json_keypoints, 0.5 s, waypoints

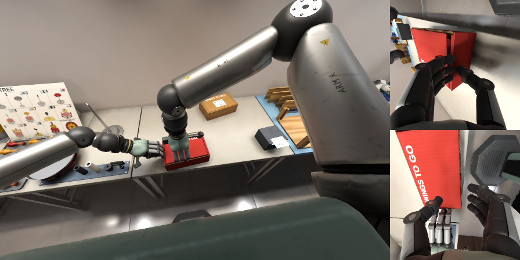R 418 11 153, 7 1 -100, -99 -10 -7, 50, tips 0 -34 145, 23 33 147, 0 33 147, -23 33 147. L 462 117 82, 6 -71 -70, -5 70 -71, 4, tips 0 12 145, 23 -10 147, 0 -10 146, -23 -9 146. Base. Head -9 52. Camera 128 -9 667, 61 -9 -79, -15 -99 0
{"right": {"points": [409.6, 10.3, 273.0, 452.5, 14.7, 155.7, 383.2, 7.5, 150.9], "thumb": [0.0, -34.5, 145.3], "index": [23.0, 32.9, 146.9], "middle": [0.0, 33.0, 146.9], "ring": [-23.0, 33.3, 146.8]}, "left": {"points": [455.0, 201.9, 166.7, 461.4, 125.2, 73.9, 462.7, 108.7, 90.6], "thumb": [0.0, 11.6, 144.9], "index": [23.0, -9.8, 146.6], "middle": [0.0, -9.6, 146.5], "ring": [-23.0, -9.4, 146.3]}, "base": [0.0, 0.0, 0.000], "head": [-0.150, 0.901]}

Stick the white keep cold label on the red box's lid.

{"right": {"points": [410.2, 10.3, 272.7, 479.8, 17.5, 157.2, 356.9, 4.8, 148.7], "thumb": [0.0, -66.4, 147.6], "index": [23.0, 80.2, 142.3], "middle": [0.0, 63.6, 148.7], "ring": [-23.0, 87.1, 138.8]}, "left": {"points": [455.1, 201.8, 161.9, 461.5, 125.0, 69.4, 462.6, 110.8, 83.5], "thumb": [0.0, 11.5, 144.9], "index": [23.0, -4.5, 144.8], "middle": [0.0, -6.0, 145.4], "ring": [-23.0, -8.9, 146.7]}, "base": [0.1, 0.1, 0.000], "head": [-0.148, 0.902]}
